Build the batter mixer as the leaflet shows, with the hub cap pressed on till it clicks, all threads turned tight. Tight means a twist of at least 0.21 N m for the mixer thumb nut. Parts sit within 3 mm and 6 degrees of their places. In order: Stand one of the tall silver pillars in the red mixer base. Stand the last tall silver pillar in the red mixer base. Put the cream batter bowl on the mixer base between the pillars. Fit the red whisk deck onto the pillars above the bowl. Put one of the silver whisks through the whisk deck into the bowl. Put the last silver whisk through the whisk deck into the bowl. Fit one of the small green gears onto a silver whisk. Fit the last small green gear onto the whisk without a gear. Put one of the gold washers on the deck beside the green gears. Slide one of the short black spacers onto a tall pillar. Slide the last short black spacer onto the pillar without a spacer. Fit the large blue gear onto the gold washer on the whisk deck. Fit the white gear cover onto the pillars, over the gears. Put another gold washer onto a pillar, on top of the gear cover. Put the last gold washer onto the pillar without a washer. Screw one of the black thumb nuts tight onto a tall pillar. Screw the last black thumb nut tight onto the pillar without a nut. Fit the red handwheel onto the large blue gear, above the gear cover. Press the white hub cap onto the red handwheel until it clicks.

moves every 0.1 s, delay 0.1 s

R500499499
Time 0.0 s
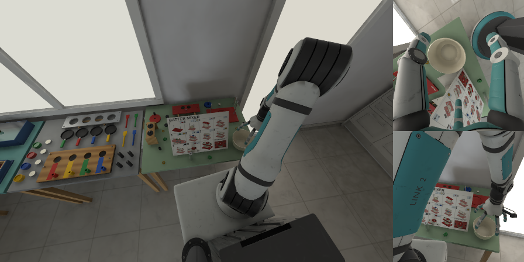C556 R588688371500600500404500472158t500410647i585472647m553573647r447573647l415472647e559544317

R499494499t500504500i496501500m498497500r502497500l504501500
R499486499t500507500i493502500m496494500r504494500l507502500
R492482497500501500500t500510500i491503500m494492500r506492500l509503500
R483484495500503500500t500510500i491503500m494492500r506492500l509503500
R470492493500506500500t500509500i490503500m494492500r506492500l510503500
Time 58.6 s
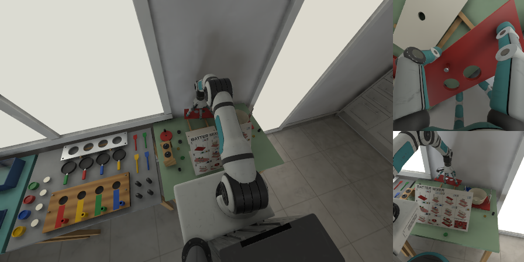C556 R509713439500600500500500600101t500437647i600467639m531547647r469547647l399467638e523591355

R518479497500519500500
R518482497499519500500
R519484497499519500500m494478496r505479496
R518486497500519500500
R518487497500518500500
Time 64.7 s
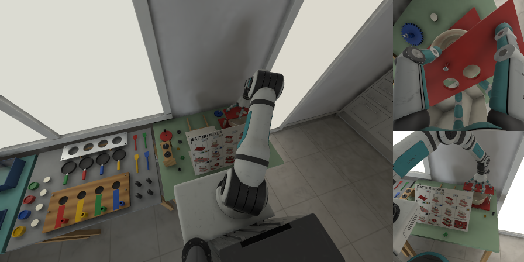C556 R585706430500600501527501404102t500436647i599467640m533545647r467545647l400467638e560583349

R499504499
R500504499
R500504499
R500503499
R499503499
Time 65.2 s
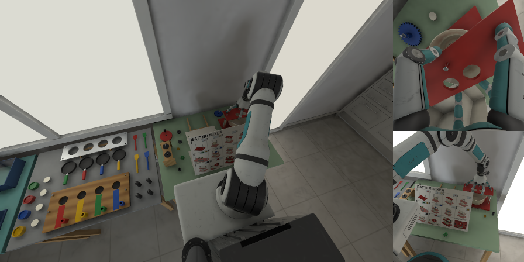C556 R585709430500600501527501404102t500436647i599467640m533545647r467545647l400467638e560585350

R499504499
R500504499
R500504499
R500504498
R499504498
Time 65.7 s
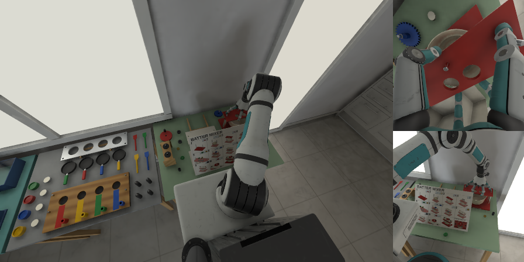C556 R585712430500600502527501404102t500436647i599467640m533545647r467545647l400467638e560587351

R499504499
R499503499
R500503499
R500503499
R500504499
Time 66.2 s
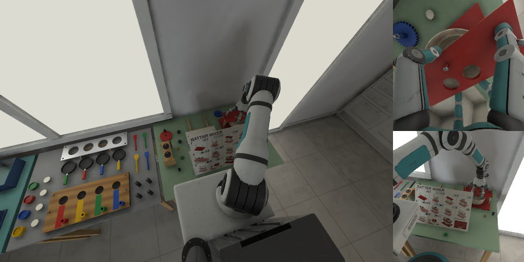C556 R585715430500600501527501404102t500436647i599467640m533545647r467545647l400467638e560589352

R500504499
R499504499
R499504499
R499503499
hold
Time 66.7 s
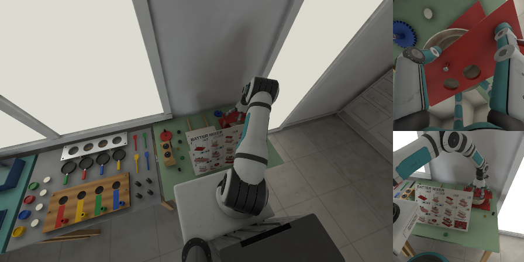C556 R585718430500600502527502404102t500436647i599467640m533545647r467545647l400467638e561591352

hold
R500501498t500518498i496502503m499486498r500487498l503502502
Rt500504500i499500501m500496500r499497500l501500501
Rt500499500i499500500m501500500r499500500l501500500
Ri500501500m501501500r499501500l501500500
Ri500501500
Rt500499500m502501500r499501500
Rt500497500m503503500r497503500l501501501
R499499499t500493500i504499497m508508500r492508500l496500498
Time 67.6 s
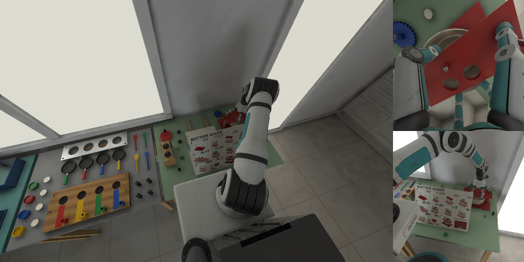C556 R585718430500600502527502404108t500432647i600467639m534548647r466548647l400466637e561591352

R499492498t500495500i508498494m507508500r493508500l491498495
R500483498t500498500i510497493
R500476499499500500500t500502500i509497493m501502500r499502500l493498494
R500477499t500503500i506498495l496499496
R500484499499500500500t500503500
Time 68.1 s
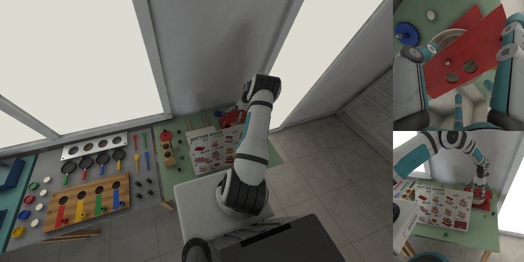C556 R585710430500600501527501404123t500429647i611464631m540556647r459556647l391464632e560586351

Rl498499498
Ri502500498l498499498
hold
Rl496499496
Ri503499497
R499497498t500502500i502499498m499499500r501499500
R496490497t500505500m497496500r503497500
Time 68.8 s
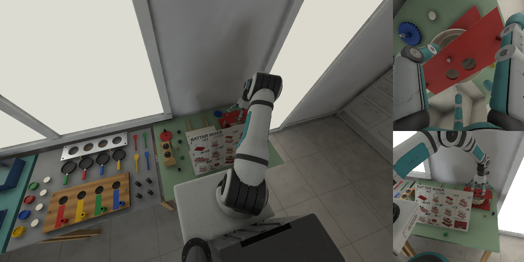C556 R585708430500600500527500404122t500431647i611464631m540556647r459556647l391465633e560585350

R492483496500498500500t500508500m495493500r505494500
R481481491500495500500t500510500m494492500r506492500
R469485485500493500500t500508500m494491500r506491500
R457491479500491500500t500506500m493491500r506491500
R451496476499489500500t500504500m493490500r507490500
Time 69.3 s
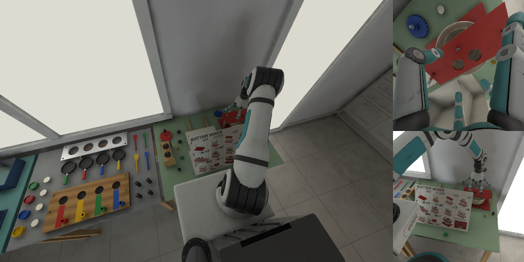C556 R575701425500600501534500406099t500442647i611464631m533546647r466547647l391465633e553574347

R448499475499489500500t500506500m493490500r507490500
R448500476500489501500t500508500m493490500r507490500
R448500476500489501500t500510500m493490500r507490500
R449500475500488500500t500511500m493490500r507490500
R449500475500488500500t500511500m493490500r507490500
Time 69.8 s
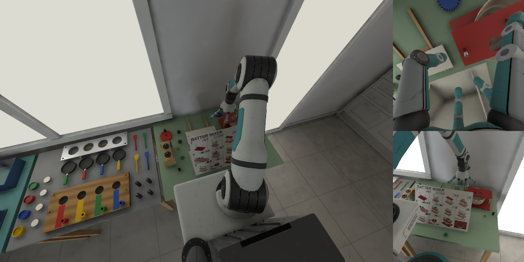C556 R548701413500600500553500415068t500453647i611464631m523532647r476532647l391465633e540564342

R449500475500489501500t500511500m493490500r507491500
R449500475499489501500t500511500m493490500r507491500
R449500476500489501500t500511500m493491500r507490500
R449500476500489500500t500511500m496495499r504495499
R449500476500488500500t500511500m497496499r503495499
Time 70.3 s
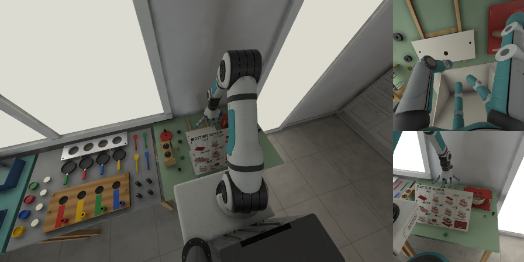C556 R520702401500600501569500428034t500471647i611464631m513518647r486519648l391465633e526558337

R449500475499488501500t500503498m497496498r503496498
R449500475500489501500t500508496i499500500m494492496r506491496l498499498
R450500476500489501500t500502500i502499498m500500501r501499500l496499496
R450500475500489501500t500503499i502500498m499499499r501499499l497499497
R450500476500489501500t500508496i501500500m496494496r504495496l499500499
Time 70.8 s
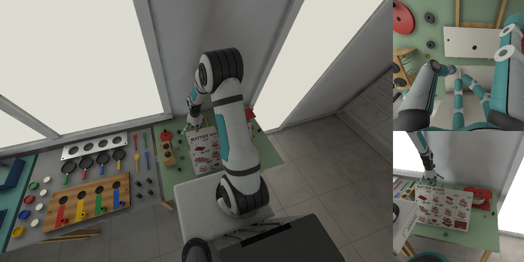C556 R493702388500600500583500445018t500481645i610464632m509513645r491513645l391465633e512556332

R450500476500488500500t500500501i503499497m502502501r498503501l496499496
R450500476499488500500t500500501i502499498m500500501r500500501l496499496
R450500476499489501500t500503499i498500501m498498499r502497499l498499498
R450500476500489501500t500498502i501500499m502503502r498503502l496498496
R451501476500489501500
